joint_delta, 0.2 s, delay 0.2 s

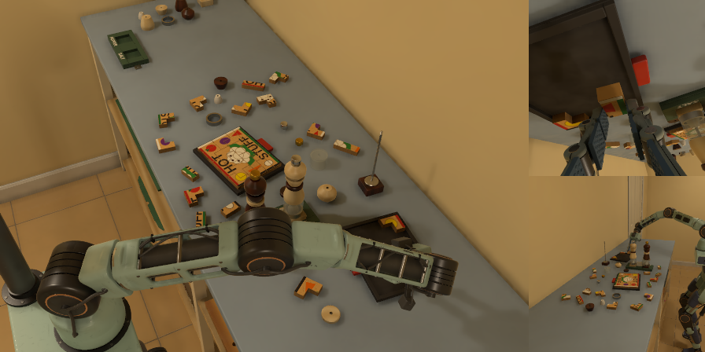R joints 27 66 10 54 37 75 63, 676 -65 82, 13 70 -70, -98 18 0, 25. Torso joints 387. Base. Camera 99 -644 1135, 30 63 -72, 90 -43 0

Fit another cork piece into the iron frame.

R527557491409476577473495 B500500500
